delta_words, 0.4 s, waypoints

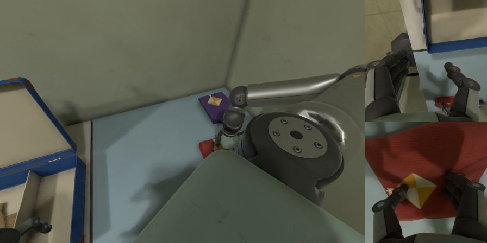R 192 650 376, 1 100 -5, 36 -5 -93, 76, tips 0 -48 145, 23 47 146, 0 46 146, -23 47 147. L -347 490 6, 7 100 7, -17 -6 98, 79, tips 0 50 145, 23 -47 146, 0 -47 146, -23 -47 147. Base. Head -49 49. Camera 1431, 0 75 66, 100 0 0

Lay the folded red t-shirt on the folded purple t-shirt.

R right 125 down 2 away 46 ccw 1 open 1t500500501i500500500r500500500 L right 0 open 1t500500500i500500500m500500500r500500500 B500500500
